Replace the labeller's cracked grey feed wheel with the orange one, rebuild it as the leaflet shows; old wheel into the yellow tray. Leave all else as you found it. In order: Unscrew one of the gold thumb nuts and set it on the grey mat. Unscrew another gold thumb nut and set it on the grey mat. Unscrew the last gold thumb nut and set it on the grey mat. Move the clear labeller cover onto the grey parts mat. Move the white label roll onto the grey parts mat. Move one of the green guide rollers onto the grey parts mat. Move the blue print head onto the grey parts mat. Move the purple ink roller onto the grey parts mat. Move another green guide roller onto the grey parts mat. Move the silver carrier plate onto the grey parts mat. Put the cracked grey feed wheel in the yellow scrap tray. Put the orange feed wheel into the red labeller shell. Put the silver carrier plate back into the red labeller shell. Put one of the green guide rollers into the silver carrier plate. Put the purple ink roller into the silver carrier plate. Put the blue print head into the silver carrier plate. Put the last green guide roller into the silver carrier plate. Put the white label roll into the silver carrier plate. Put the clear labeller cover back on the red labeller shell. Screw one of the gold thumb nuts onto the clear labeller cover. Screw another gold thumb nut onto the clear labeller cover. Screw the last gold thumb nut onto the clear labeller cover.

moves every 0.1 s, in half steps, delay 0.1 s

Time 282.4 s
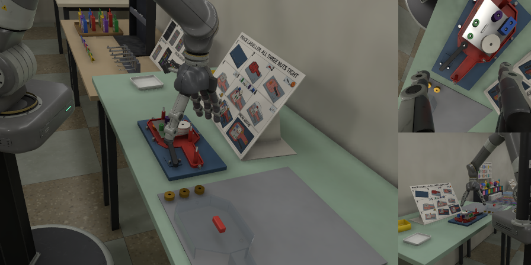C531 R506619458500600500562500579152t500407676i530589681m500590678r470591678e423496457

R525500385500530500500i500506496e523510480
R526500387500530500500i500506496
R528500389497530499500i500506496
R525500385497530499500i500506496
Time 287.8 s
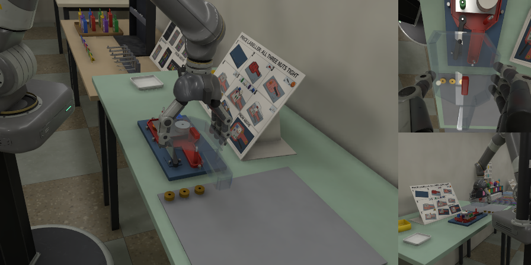C531 R504616451500600499592500539128t500421676i530572679m500572678r470572678e419494459

R465500626
R467500617
R470500603
R475514583
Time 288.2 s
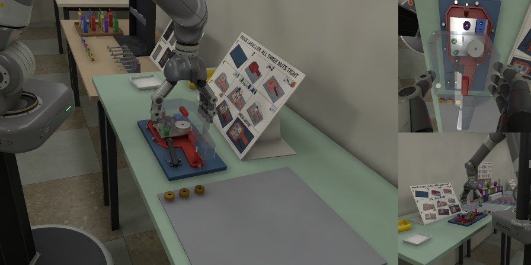C531 R497616478500600499592500539128t500421676i530572679m500572678r470572678e415493464

R483536559
R491550534
R498552511
R498538501
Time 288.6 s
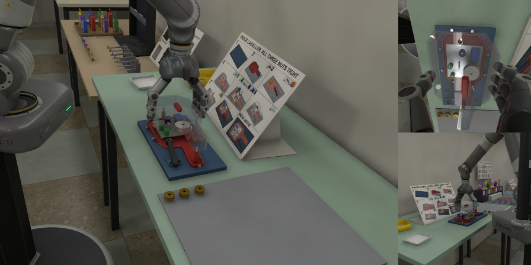C531 R493624489500600499592500539128t500421676i530572679m500572678r470572678e420495467

R499516498502502499500
hold
hold
R500500500
